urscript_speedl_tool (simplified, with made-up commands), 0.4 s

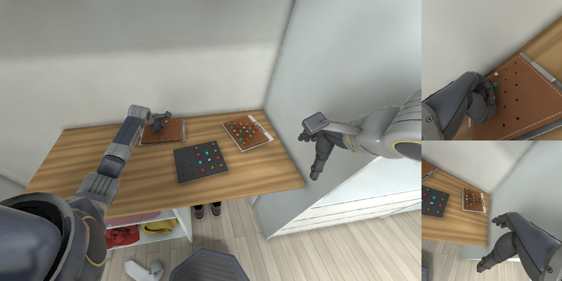R 247 323 237, 0 100 0, 18 0 98, 96, tips 15 -12 123, 21 106 124, 4 106 125, -13 107 122, -28 104 102. L -278 598 607, 0 100 3, 13 3 -99, 0, tips 17 -41 104, 21 -50 105, 6 -44 72, -9 -40 64, -21 -40 58. Base. Camera 620, 0 75 66, 100 0 0

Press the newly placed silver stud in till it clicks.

right: speedl(in_tool([-0.002, -0.002, 0.000, 0.00, 0.00, 0.00]), a=5)
right: rq_move(0)
right: set_thumb([0.000, 0.000, 0.000])
right: set_index([0.000, 0.000, 0.000])
right: set_middle([0.000, 0.000, 0.000])
right: set_ring([0.000, 0.000, 0.000])
right: set_little([0.000, 0.000, 0.000])
left: speedl(in_tool([-0.002, 0.006, 0.024, 0.00, 0.00, 0.00]), a=5)
left: rq_move(255)
left: set_thumb([0.004, -0.012, -0.015])
left: set_index([0.006, 0.013, -0.017])
left: set_middle([0.000, 0.000, -0.012])
left: set_ring([0.000, 0.000, -0.010])
left: set_little([0.002, -0.001, -0.007])
set_base([0.000, 0.000, 0.000])
